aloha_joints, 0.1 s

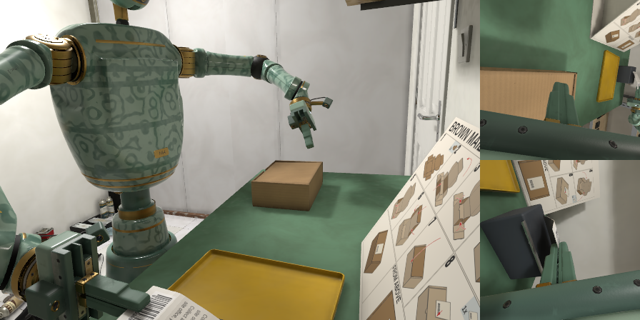R joints 71 59 -118 58 -81 -52 118, 614 -511 118, 98 17 -9, 8 3 100, 0. L joints 88 58 -103 99 109 -35 49, 545 210 158, 41 -56 -72, 0 -79 62, 0. Torso joints 387. Base. Camera 890 -714 349, -52 82 -23, 85 53 -6
[1.535, 1.009, -1.791, 1.724, 1.898, -0.608, 0.847, 0.00, 1.238, 1.036, -2.057, 1.014, -1.412, -0.901, 2.062, 0.00, 0.387, 0.000, 0.000, 0.000]

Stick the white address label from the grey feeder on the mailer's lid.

[1.537, 1.010, -1.791, 1.727, 1.896, -0.608, 0.850, 0.00, 1.308, 1.188, -2.039, 1.300, -1.266, -0.823, 1.776, 0.00, 0.387, 0.000, 0.000, 0.000]
